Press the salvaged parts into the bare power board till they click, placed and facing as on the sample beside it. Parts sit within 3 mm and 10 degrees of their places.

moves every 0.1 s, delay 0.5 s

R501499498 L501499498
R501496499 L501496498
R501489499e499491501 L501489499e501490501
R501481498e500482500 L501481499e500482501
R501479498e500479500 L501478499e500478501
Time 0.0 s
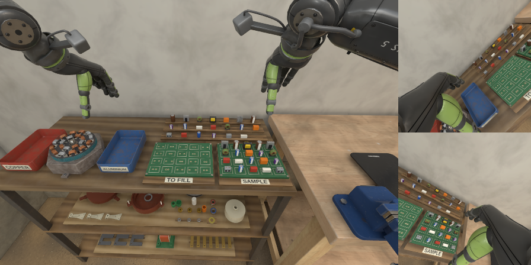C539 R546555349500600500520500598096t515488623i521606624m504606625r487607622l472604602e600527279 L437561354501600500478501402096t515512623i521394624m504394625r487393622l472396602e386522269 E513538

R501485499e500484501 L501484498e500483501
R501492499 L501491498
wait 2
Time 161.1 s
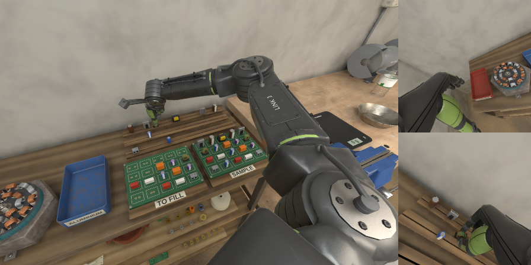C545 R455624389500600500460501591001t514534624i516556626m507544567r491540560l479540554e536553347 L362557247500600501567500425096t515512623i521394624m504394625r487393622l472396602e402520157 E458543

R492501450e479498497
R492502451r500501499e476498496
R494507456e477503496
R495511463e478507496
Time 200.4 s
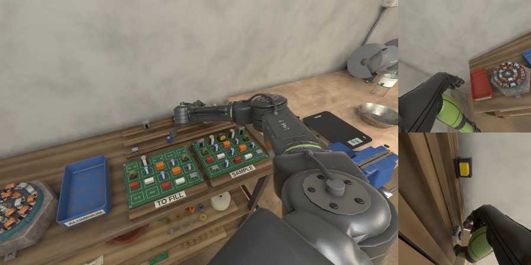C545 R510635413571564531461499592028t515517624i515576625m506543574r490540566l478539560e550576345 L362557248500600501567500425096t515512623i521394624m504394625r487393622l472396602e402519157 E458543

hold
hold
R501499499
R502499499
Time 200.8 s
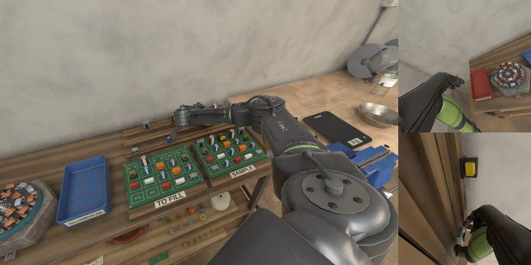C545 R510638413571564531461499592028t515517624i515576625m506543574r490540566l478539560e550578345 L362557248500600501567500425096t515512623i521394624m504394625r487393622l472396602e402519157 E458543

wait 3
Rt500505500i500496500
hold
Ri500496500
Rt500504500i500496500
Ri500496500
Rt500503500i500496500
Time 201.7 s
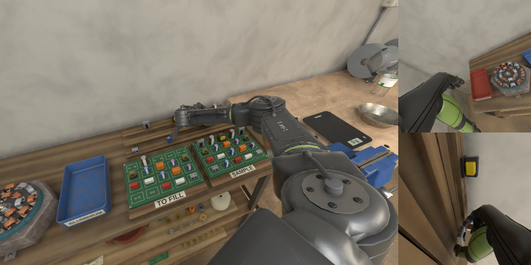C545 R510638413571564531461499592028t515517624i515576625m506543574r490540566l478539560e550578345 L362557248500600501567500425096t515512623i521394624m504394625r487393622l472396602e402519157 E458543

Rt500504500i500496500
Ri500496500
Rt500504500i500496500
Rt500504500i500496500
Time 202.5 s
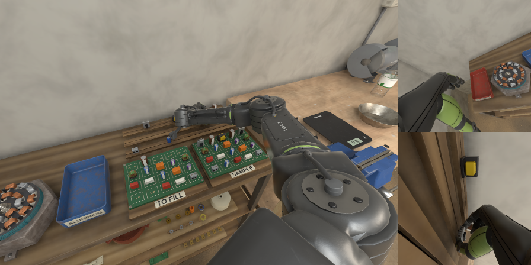C545 R510638413571564531461499592014t515526624i516567625m506543574r490540566l478539560e550578345 L362557248500600501567500425096t515512623i521394624m504394625r487393622l472396602e402519157 E458543

Rt501509498i501491498m500500497r500500497
Rt501505499i501495499m500500497r500500497l500500498
Rm500500497l500500498
Rt500505499m500500497r500500497l500500498
Rm500500497r500501498l500501498
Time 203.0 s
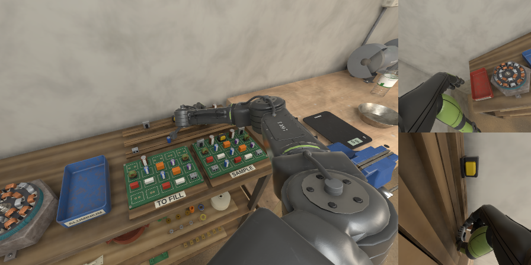C545 R510638413571564531461499592012t515527624i516566625m506543572r490540564l479539558e550578345 L362557248500600501567500425096t515512623i521394624m504394625r487393622l472396602e402519157 E458543

hold
hold
Rm500501499r499501499l500501499
R501497499
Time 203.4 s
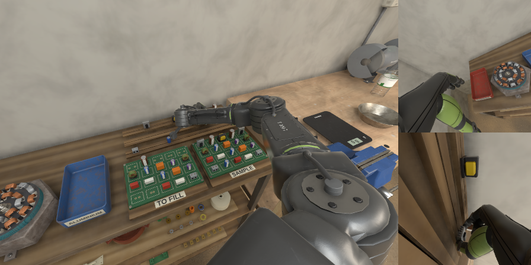C545 R510638413571564531461499592012t515527624i515566625m506543568r490540561l479539555e550578345 L362557248500600501567500425096t515512623i521394624m504394625r487393622l472396602e402519157 E458543

R501493499
R501486500500501501500
R501480501499503503500
R502478501498505506500
R503483501497509509500e501490502
R505489502496514513500
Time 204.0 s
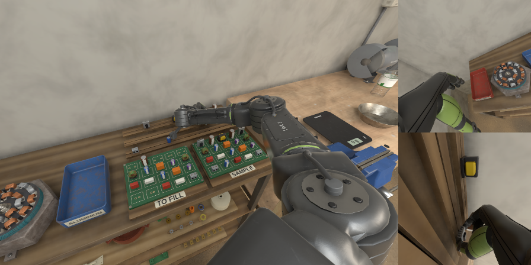C545 R510637413571564531461499592013t515527624i515566625m506544565r490541558l478541553e550578345 L362557248500600501567500425096t515512623i521394624m504394625r487393622l472396602e402519157 E458543

R506494503496517517500
R507496504497521521500
R509497504498524524500
R510497503500526526500
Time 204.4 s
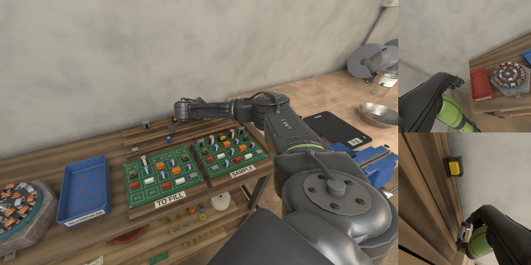C545 R510631413569567527464498593013t515527624i515566625m506544565r490542558l478541553e552575345 L362557248500600501567500425096t515512623i521394624m504394625r487393622l472396602e402519157 E458543

R511497502502526527500
R511497501505526527500
R510498501508526526500e521499495
R509498500511527525500
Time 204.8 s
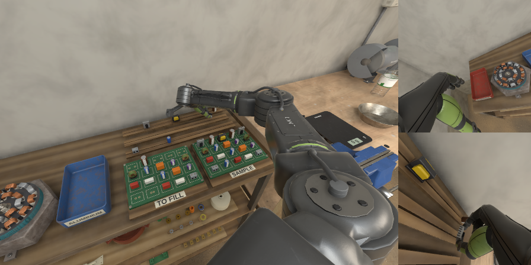C545 R512628414554584507489498599013t515527624i515566625m506544565r490542558l478541553e552573345 L362557248500600501567500425096t515512623i521394624m504394625r487393622l472396602e402519157 E458543

R509499499514527524500
R509499499516526522500
R508499498517526520500
R506500497518525518500
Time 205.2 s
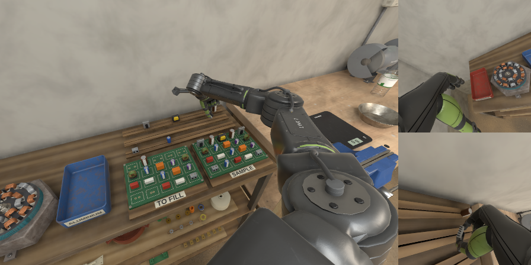C545 R514628415517598495528500596013t515527624i515566625m506544565r490542558l478541553e558573344 L362557248500600501567500425096t515512623i521394624m504394625r487393622l472396602e402519157 E458543

R505500497518523515500
R504501498516519512500
R503504498514515509500
R502507498510511506500
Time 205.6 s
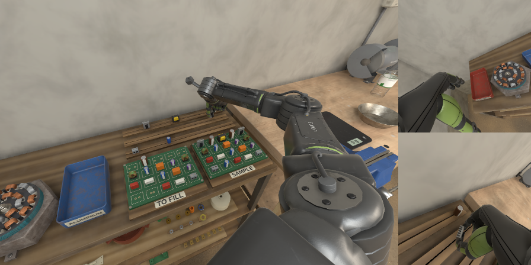C545 R517628416483598514563500577013t515527624i515566625m506544565r490542558l478541553e569574341 L362558248500600501567500425096t515512623i521394624m504394625r487393622l472396602e402519157 E458543

R502507498507507503500
R501504499504504502500
hold
hold
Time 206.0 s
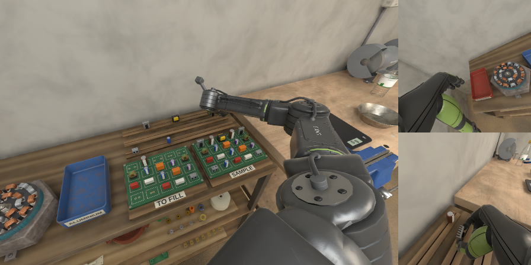C545 R518629416472585545585501552013t515527624i515566625m506544565r490542558l478541553e572577339 L362558248500600501567500425096t515512623i521394624m504394625r487393622l472396602e402519157 E458543

R501499499
hold
R500500499498501498500e496497503
R500501498493503496500
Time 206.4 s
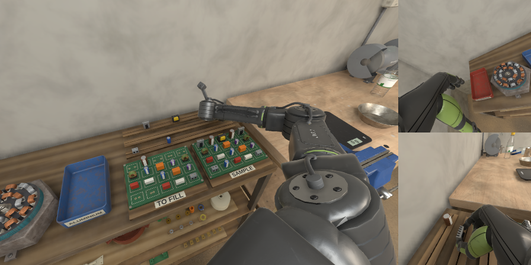C545 R519631416473577558591501542013t515527624i515566625m506544565r490542558l478541553e572580338 L362558248500600501567500425096t515512623i521394624m504394625r487393622l472396602e402519157 E458543

R500502498492503496500
R500502498
R500503499
R501503499
R501503499
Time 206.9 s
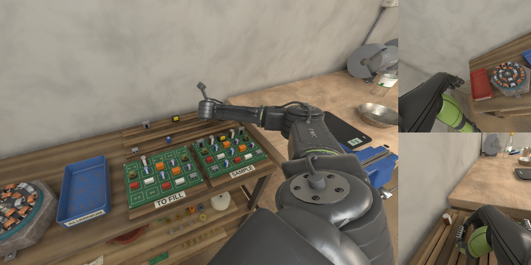C545 R519632416475579556591500540013t515527624i515566625m506544565r490542558l478541553e571580339 L362557248500600501567500425096t515512623i521394624m504394625r487393622l472396602e401519157 E458543

Rt501505499
hold
hold
R500500500501500499500t500503500i500497500
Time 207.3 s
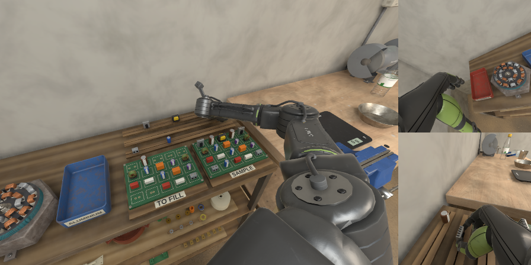C545 R519633416478583552592500538013t515527624i515566625m506544565r490542558l478541553e568580340 L362557248500600501567500425096t515512623i521394624m504394625r487393622l472396602e402519157 E458543

R500500500502500499500t499500500i500499500
Rt500498500i500502500
R501500499t500496500i500504500
Rt500493500i500507500m500500502r500500502l500500501
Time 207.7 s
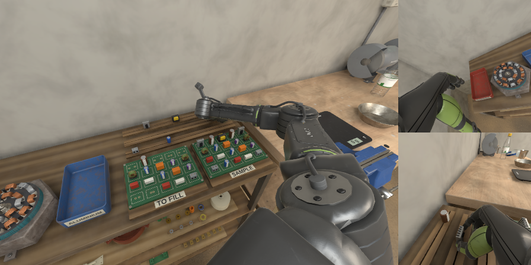C545 R519634416478582552592500538013t515527624i515566625m506544565r490542558l478541553e568580340 L362557248500600501567500425096t515512623i521394624m504394625r487393622l472396602e402519157 E458543

Rm500499505l500500502
Rm500499507l501498505
Rm500500506r500500502
R500495499m500500504r500500502l500499502
